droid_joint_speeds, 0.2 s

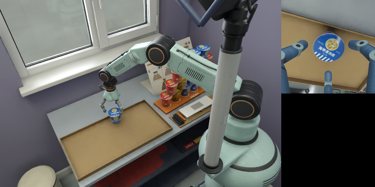R joints -29 60 66 -3 50 137, 556 312 117, 1 0 -100, -27 -96 0, 91, tips 0 -53 146, 46 27 146, -46 27 147. Torso joints 322. Base. Camera -333 659 1014, 65 -39 -65, -55 -84 -4

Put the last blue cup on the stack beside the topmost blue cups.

[0.01, 0.14, -0.07, -0.01, -0.07, 0.13, 0.36, 0.000, 0.000, 0.000, 0.000, 0.000, 0.000, 0.000, 0.000, 0.000, 0.000, 0.000, 0.000, 0.00]
